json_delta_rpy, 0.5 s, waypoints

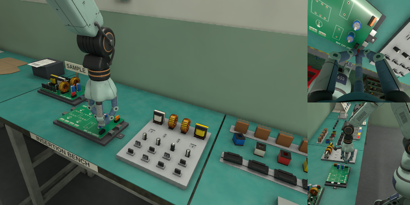R 395 24 58, 0 -2 -100, 1 -100 2, 2, tips 0 -13 146, 6 4 145, -6 4 146. Base. Camera -18 -348 432, 79 38 -48, 47 -88 6

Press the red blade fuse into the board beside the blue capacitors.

{"arm": {"position": {"x": -1.6, "y": 3.9, "z": -12.0}, "rotation": {"roll": 0.3, "pitch": 0.1, "yaw": 0.0}, "grip": 0.00, "thumb": {"thumb_x": 0.0, "thumb_y": 9.6, "thumb_z": -4.8}, "index": {"index_x": -10.7, "index_y": -6.6, "index_z": -7.0}, "middle": {"middle_x": 11.3, "middle_y": -6.8, "middle_z": -7.7}}}
